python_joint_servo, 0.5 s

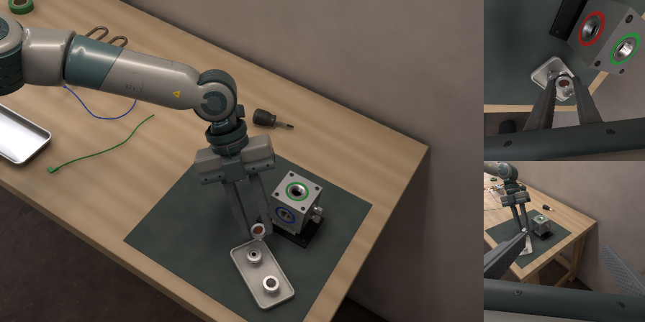R joints -14 58 63 111 -71 88 -25, 439 -563 334, 73 54 -43, 57 -82 -6, 128. L joints 85 3 -99 69 -64 59 86, 603 -193 72, -22 -49 -85, 53 -79 32, 29. Torso joints 724. Camera 125 -377 906, 56 26 -78, 48 -87 5
right.servo_j([-0.240, 1.012, 1.106, 1.932, -1.233, 1.528, -0.438])
right.gripper.move(0.128)
left.servo_j([1.488, 0.046, -1.735, 1.210, -1.120, 1.028, 1.509])
left.gripper.move(0.029)
torso.move(0.724)

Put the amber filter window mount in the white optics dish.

right.servo_j([-0.240, 1.012, 1.105, 1.934, -1.234, 1.527, -0.436])
left.servo_j([1.589, -0.149, -1.865, 1.118, -1.085, 1.092, 2.090])
left.gripper.move(0.000)
